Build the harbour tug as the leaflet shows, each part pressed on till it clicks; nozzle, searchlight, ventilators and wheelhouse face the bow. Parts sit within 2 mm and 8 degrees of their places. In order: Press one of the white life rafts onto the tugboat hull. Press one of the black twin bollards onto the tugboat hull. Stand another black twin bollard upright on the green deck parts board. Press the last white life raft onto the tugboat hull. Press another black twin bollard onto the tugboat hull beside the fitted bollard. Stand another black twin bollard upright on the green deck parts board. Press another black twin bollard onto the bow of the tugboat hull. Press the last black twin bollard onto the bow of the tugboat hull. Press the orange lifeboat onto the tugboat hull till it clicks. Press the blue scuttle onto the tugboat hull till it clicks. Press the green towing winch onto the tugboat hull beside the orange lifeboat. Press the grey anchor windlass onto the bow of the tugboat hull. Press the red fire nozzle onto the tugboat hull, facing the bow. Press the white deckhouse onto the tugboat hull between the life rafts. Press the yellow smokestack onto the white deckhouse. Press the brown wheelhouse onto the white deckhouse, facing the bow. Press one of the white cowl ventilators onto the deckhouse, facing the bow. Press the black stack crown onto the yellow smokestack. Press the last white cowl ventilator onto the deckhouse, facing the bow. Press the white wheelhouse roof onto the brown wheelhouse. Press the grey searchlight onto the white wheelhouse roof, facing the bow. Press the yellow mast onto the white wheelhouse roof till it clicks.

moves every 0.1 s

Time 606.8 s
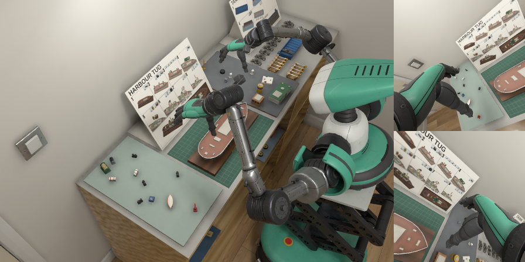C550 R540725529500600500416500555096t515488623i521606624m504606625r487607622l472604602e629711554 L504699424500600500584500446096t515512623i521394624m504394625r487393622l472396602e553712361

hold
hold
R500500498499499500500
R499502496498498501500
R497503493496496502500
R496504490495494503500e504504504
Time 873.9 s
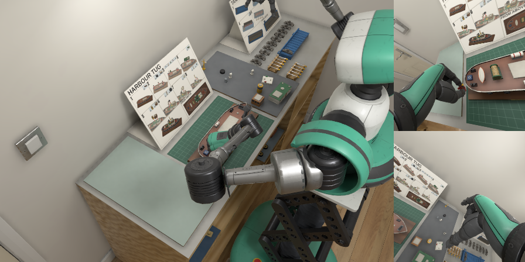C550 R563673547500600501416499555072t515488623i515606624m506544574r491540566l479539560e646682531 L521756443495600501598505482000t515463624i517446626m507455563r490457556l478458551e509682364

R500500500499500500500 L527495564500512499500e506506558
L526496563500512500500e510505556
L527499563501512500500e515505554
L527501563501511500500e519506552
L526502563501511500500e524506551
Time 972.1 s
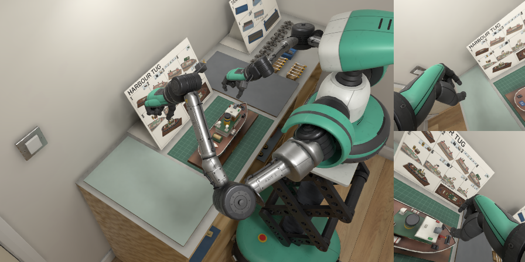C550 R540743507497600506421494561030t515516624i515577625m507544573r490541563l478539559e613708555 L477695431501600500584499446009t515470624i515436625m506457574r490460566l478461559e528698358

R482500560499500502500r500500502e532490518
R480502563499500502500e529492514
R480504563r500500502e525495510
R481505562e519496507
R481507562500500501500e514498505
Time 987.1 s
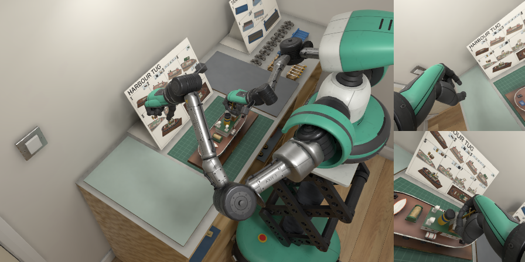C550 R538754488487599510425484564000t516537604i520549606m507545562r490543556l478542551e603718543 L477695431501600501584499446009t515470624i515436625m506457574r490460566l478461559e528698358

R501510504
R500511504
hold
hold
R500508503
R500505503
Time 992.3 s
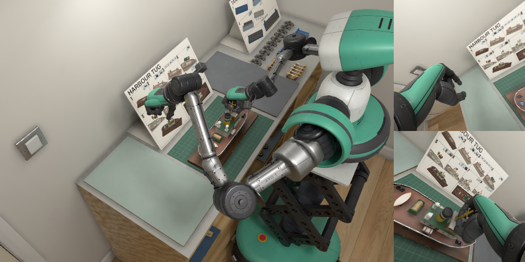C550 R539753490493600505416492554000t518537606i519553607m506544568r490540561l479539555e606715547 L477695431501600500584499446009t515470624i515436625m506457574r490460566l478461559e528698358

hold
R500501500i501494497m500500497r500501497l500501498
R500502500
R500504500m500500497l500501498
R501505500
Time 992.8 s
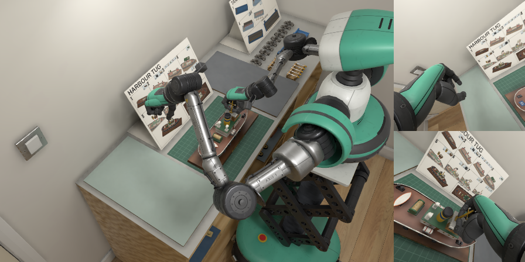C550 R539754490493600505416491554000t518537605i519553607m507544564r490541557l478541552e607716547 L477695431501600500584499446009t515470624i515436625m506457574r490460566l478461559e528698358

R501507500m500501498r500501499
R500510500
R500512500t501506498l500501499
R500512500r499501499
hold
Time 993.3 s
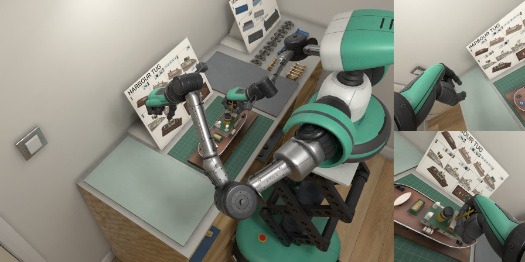C550 R539754490492600504416491554000t518536604i519554606m507545563r490542556l478542551e607716547 L477695431501600500584499446009t515470624i515436625m506457574r490460566l478461559e528698358

R500511500
hold
R500510500t501504500i501495499
R501507500t500501500i500498500
R501504499t500499500i500501500
R501501499t500498500
R501499499t500497501i500502501
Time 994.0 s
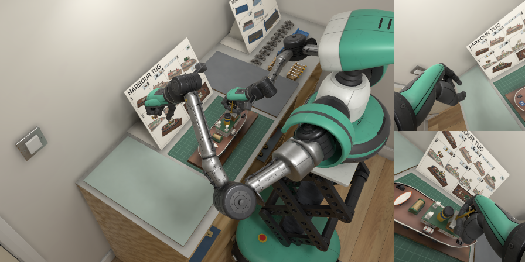C550 R539755490493600504416492554000t518536603i519554606m507545563r490542556l478542551e607716547 L477695431501600500584499446009t515470624i515436625m506457574r490460566l478461559e528698358

R501498499t500497501i499503501
R501498499t500494502i499508501m500499502r500499502l500499501
Rt499489501i498516500m500499505r501497503
R500497500t498487502i497518500m500498507r500498506l501498505
R500491500t499489502m500499507l501499503
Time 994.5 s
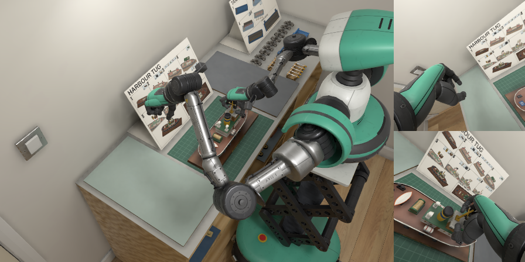C550 R539753489493600505416492554021t516522606i517573607m507543569r490540560l478540554e607716547 L477695431501600500584499446009t515470624i515436625m506457574r490460566l478461559e528698358

R501482500t499495501i499505501m500500506r500500503l501499503e495491501
R501469501t500498500r500500502l500499504e492486501
R502460503r500500502e493483502
R505456512m500500501r500500502l500500503
R510458525500500499500r500500502e513474518
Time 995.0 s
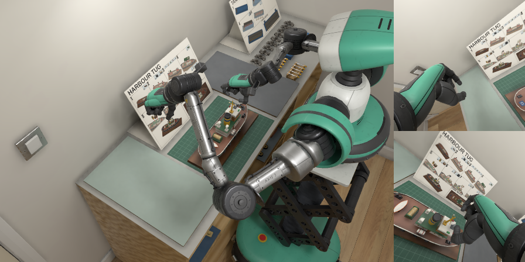C550 R540738491493600505416492554026t516518607i516575608m507543574r490540564l478539558e605710549 L477695431501600500584499446009t515470624i515436625m506457574r490460566l478461559e528698358

R515463540r500500502l501500501e529470528
R519468550499501498500e542474530
R521473555e552483528
R522476557499500498500e558487524
R523480558e561489518
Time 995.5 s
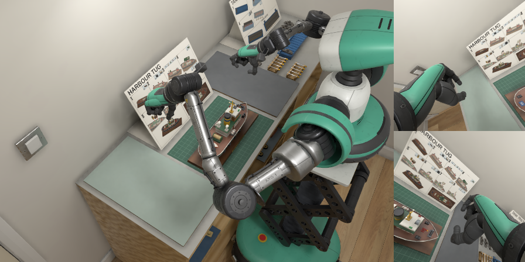C550 R550721519496600503416495554026t516518607i516575608m507543574r490540566l479539559e627698563 L477695432501600500584499446009t515470624i515436625m506457574r490460566l478461559e528698358

R522482559499500498500e562488513
R522483559e558489506
R522483559499500498500e555492502
R523483559
R523483559
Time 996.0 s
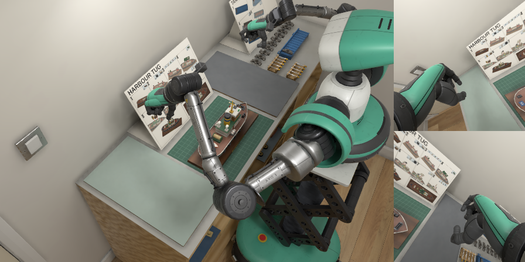C550 R562713549498600502416498554026t516518607i516575608m507543574r490540566l479539559e656693566 L477695431501600500584499446009t515470624i515436625m506457574r490460566l478461559e528698358

R522481559500501499500
R522480558499501498500
R520478553
R517476547
R513475533
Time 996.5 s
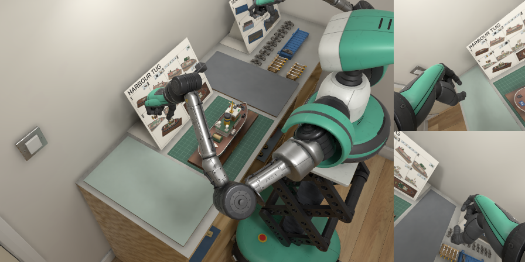C550 R572702576500600500416500555026t516518607i516575608m507543574r490540566l479539559e669689563 L477695431501600500584499446009t515470624i515436625m506457574r490460566l478461559e528698358

R508476520500500499500
R503484509
hold
hold
hold
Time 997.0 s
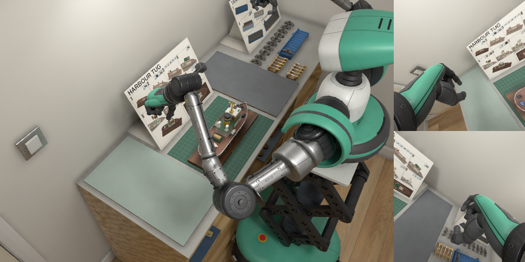C550 R573696580501600500416501555026t516518607i516575608m507543574r490540566l479539559e668688564 L477695431501600500584499446009t515470624i515436625m506457574r490460566l478461559e528698358

hold
hold
hold
hold
hold
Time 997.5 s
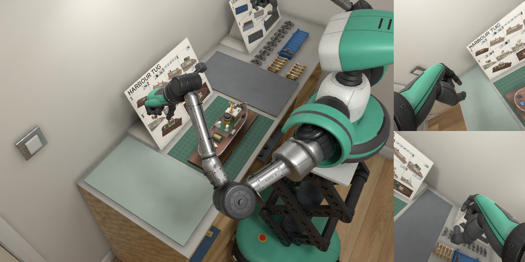C550 R573696579501600500416501555026t516518607i516575608m507543574r490540566l479539559e668688564 L477695431501600500584499446009t515470624i515436625m506457574r490460566l478461559e528698358

done
